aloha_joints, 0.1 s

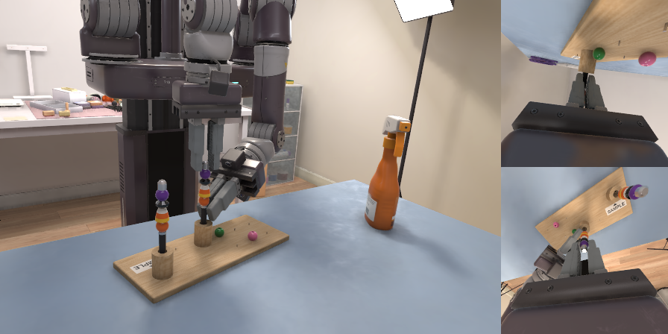R joints -5 30 23 95 0 32 -168, 457 -157 155, -1 0 -100, -13 -99 0, 18. L joints -27 52 49 74 -36 -62 4, 452 -145 68, 43 -81 -40, 88 47 -1, 9. Torso joints 788. Base. Camera 971 -428 330, -78 55 -30, 56 83 6
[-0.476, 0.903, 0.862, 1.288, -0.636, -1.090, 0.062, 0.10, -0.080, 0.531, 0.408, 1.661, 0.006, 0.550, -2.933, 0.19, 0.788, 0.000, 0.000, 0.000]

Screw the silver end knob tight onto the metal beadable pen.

[-0.476, 0.903, 0.862, 1.288, -0.636, -1.090, 0.062, 0.00, -0.080, 0.532, 0.407, 1.660, 0.007, 0.552, -2.935, 0.08, 0.788, 0.000, 0.000, 0.000]
